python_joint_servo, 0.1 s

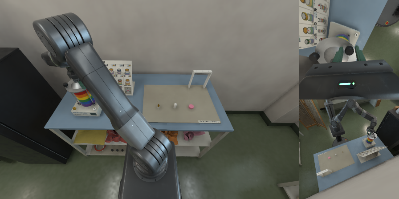R joints -52 49 62 0 70 120, 485 444 1037, 0 0 -100, -92 -38 0, 38. Torso joints 533. Base. Head 1 49. Camera -91 4 1571, 65 1 -76, 2 -100 0
arm.servo_j([-0.913, 0.851, 1.078, -0.002, 1.214, 2.094])
arm.gripper.move(0.038)
torso.move(0.533)
base.move(0.000, 0.000, 0.000)
head.move(0.018, 0.859)

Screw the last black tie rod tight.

arm.servo_j([-0.911, 0.850, 1.082, 0.004, 1.205, 1.607])
head.move(0.016, 0.859)
